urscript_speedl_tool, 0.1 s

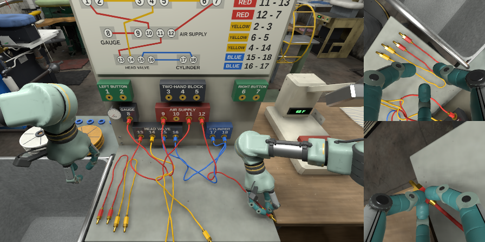R 285 614 260, 31 81 -49, -44 58 68, 4, tips 0 -6 142, 11 3 144, -11 3 144. L -287 433 293, -13 99 5, -93 -14 34, 27, tips 0 22 147, 18 -11 146, -18 -10 146. Base. Head 0 40. Camera 1532, 0 65 76, 100 0 0

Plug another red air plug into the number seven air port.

speedl(in_tool([-0.005, -0.034, -0.065, -0.12, -0.05, -0.29]), a=5) # right
rq_move(255) # right
set_thumb([0.000, 0.009, -0.005]) # right
set_index([0.000, 0.000, 0.000]) # right
set_middle([0.010, -0.006, -0.005]) # right
speedl(in_tool([0.000, 0.000, 0.000, 0.00, 0.00, 0.00]), a=5) # left
rq_move(206) # left
set_thumb([0.000, 0.000, 0.000]) # left
set_index([0.000, 0.000, 0.000]) # left
set_middle([0.000, 0.000, 0.000]) # left
set_base([0.000, 0.000, 0.00])
set_head([0.00, 0.00])
